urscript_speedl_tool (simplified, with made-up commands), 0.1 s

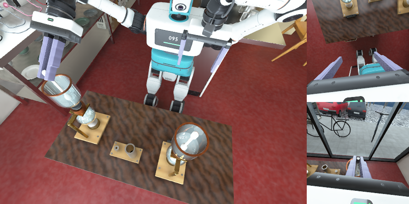R -310 313 274, -28 57 -77, -94 0 34, 14. L 185 403 422, 0 100 0, -96 0 29, 128. Base. Camera 721, 2 86 51, 100 -2 0

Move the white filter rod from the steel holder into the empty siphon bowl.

right: speedl(in_tool([-0.017, 0.000, 0.012, 0.00, 0.00, 0.00]), a=5)
right: rq_move(255)
left: speedl(in_tool([0.000, 0.000, 0.000, 0.00, 0.00, 0.00]), a=5)
left: rq_move(0)
set_base([0.000, 0.000, 0.00])
